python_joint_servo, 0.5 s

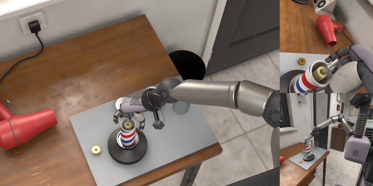R joints 143 8 33 94 5 -27 -25, 504 80 172, -18 19 -97, 72 69 0, 42, tips 12 2 104, 12 76 105, 6 37 60, -8 34 54. Torso joints 682. Base. Camera 12 345 1367, 42 -25 -87, -47 -88 3
arm.servo_j([2.494, 0.147, 0.574, 1.643, 0.080, -0.472, -0.445])
arm.gripper.move(0.042)
arm.move_thumb(0.012, 0.002, 0.104)
arm.move_index(0.012, 0.076, 0.105)
arm.move_middle(0.006, 0.037, 0.060)
arm.move_ring(-0.008, 0.034, 0.054)
torso.move(0.682)
base.move(0.000, 0.000, 0.000)

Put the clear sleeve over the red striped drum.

arm.servo_j([2.650, 0.178, 0.520, 1.601, 0.091, -0.627, -0.354])
arm.gripper.move(0.052)
arm.move_thumb(0.012, -0.005, 0.104)
arm.move_index(0.012, 0.083, 0.105)
arm.move_middle(0.006, 0.037, 0.062)
arm.move_ring(-0.008, 0.033, 0.056)
